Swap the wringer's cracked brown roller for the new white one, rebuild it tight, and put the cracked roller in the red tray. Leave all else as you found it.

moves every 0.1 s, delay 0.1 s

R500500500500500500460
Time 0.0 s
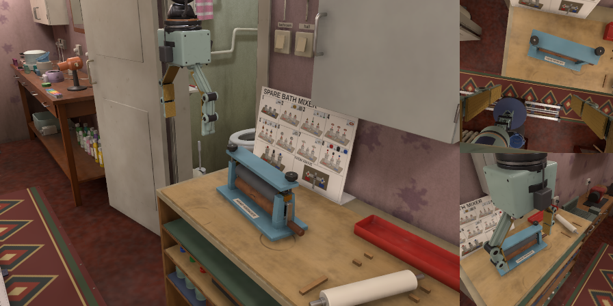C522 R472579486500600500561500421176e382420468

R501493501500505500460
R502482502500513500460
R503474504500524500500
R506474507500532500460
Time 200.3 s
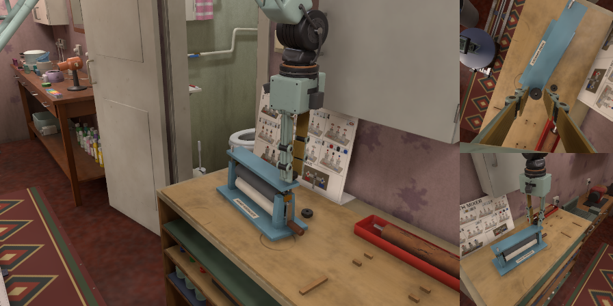C522 R540602468500600500558500581042e466440417

R500500500500459499500
R500500500500461500500
R500500500500474500500
hold
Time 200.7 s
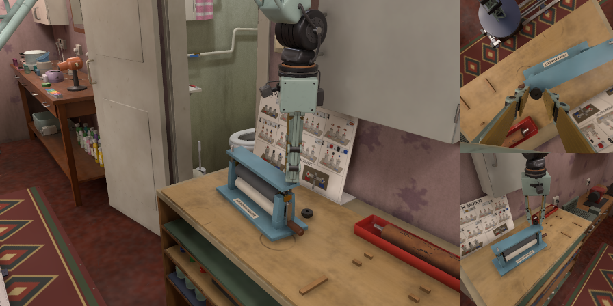C522 R540602468500600500501500600042e466440417

hold
hold
R500500500500500500460
R500500500500500500460
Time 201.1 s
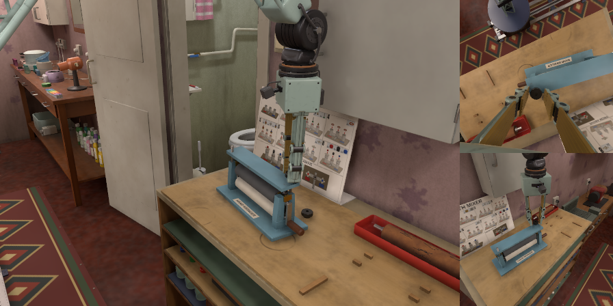C522 R540602468500600500493500600042e466440417

R500500500500500500460
R500500500500500500460
hold
hold
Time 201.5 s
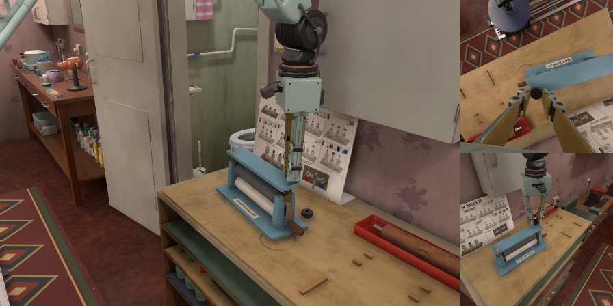C522 R540602468500600500493500600031e466440417

R500500500500502500500
R500500501500516500500
R500500501500532500500
R500500501500539500500
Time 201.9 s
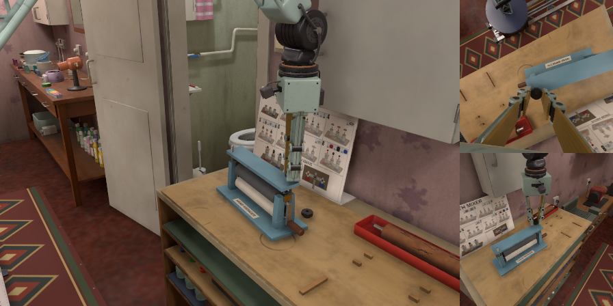C522 R540602468500600500509500600030e466440417

R500500501500541501500
R500500501500542501500
R500500501500542500500
R500500501500541500500
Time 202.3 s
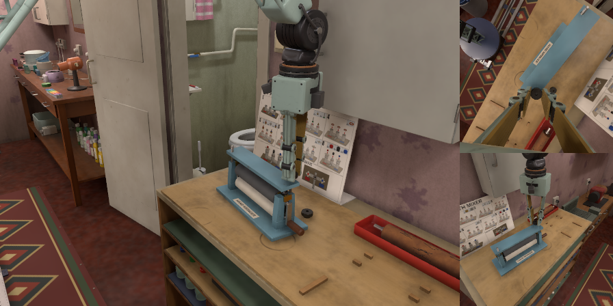C522 R540602468500600500558500581030e466440417

R500500501500541500500
R500500501501542500500
R500500501501542500500
R500500501501542500500
